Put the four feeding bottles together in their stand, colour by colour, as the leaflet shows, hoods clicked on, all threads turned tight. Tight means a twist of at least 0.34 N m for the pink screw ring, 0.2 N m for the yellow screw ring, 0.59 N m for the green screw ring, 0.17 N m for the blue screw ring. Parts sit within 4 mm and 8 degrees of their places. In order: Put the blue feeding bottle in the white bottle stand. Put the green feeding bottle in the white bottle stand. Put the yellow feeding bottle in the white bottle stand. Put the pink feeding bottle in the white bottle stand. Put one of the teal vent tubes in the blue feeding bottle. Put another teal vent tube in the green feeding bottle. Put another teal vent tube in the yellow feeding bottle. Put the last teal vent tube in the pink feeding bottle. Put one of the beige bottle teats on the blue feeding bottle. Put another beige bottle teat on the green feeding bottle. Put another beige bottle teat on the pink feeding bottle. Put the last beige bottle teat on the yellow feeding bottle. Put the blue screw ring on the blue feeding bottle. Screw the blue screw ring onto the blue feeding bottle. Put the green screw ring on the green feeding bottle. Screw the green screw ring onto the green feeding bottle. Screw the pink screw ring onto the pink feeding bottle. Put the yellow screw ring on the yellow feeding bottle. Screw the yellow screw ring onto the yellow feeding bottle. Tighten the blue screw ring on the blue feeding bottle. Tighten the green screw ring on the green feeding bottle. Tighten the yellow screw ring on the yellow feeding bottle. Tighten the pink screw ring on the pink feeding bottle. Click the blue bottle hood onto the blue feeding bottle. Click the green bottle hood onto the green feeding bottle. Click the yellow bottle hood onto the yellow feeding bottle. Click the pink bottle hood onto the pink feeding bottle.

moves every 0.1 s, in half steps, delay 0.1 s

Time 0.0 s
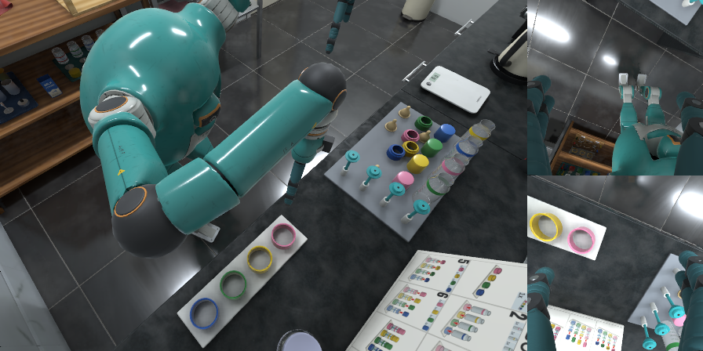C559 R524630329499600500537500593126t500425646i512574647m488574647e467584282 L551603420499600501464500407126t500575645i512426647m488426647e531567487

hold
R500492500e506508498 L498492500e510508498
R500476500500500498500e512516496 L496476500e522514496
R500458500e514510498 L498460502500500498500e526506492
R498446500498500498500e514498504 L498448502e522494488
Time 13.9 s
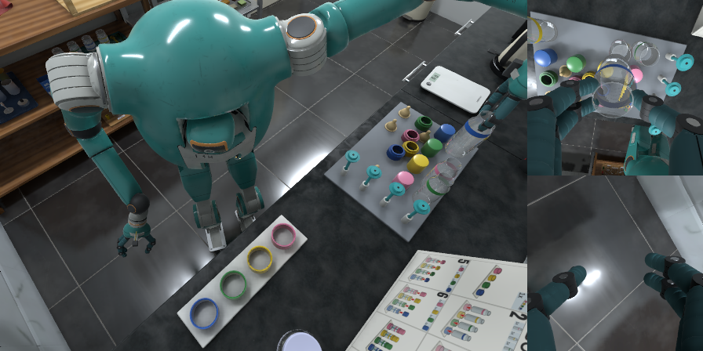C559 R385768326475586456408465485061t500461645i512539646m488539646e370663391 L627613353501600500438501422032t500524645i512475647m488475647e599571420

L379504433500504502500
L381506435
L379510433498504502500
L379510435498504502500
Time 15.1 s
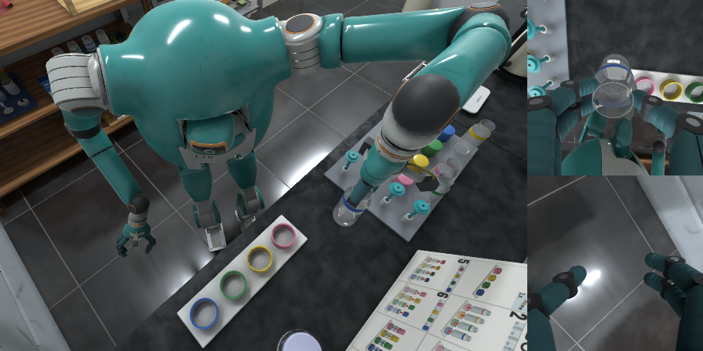C559 R385768326475586456408465485061t500461645i512539646m488539646e369663391 L549619309501600501432501427032t500524645i512475647m488475647e598571364

L381512437500504502500e425500391
L381512437500504502500e417500401
L381512437
L383512437498504500500
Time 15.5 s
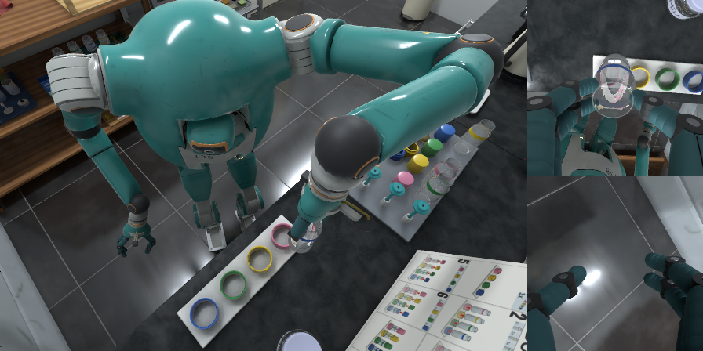C559 R385768325475586456408465485061t500461645i512539646m488539646e369663391 L523622295500600501430501429032t500524645i512475647m488475647e582570339

L383518437498504500500
L383526437
L385534439498504502500
L387544439
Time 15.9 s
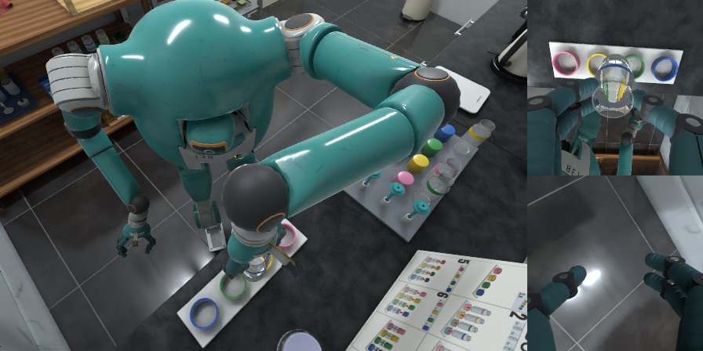C559 R385768326475586456408465485061t500461645i512539646m488539646e369663391 L498626280501600501429501430032t500524645i512475647m488475647e558572322

L393546441498504500500
L400544445
L418536455498502500500
L446524470
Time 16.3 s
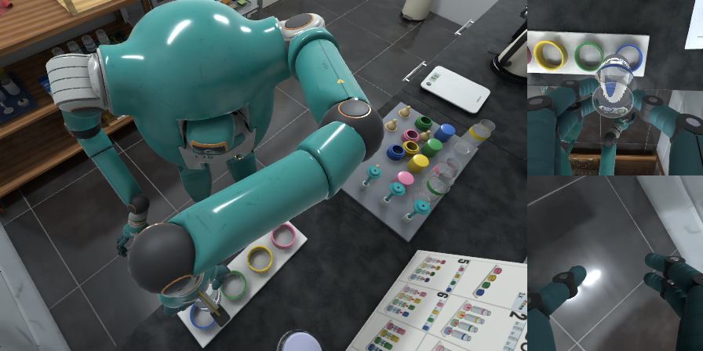C559 R385768326475586456408465485061t500461645i512539646m488539646e369663391 L472636266501600501427501432032t500524645i512475647m488475647e525581313

L474512482498502502500
L492504492
hold
hold
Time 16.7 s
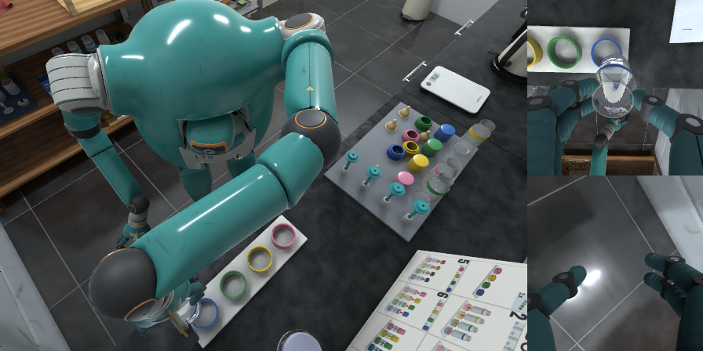C559 R385768326475586456408465485061t500461645i512539646m488539646e369663391 L466639263500600500426500433032t500524645i512475647m488475647e520582313

L516500498500500498500
L530502496
L532512494502500498500
L524526496502500498500
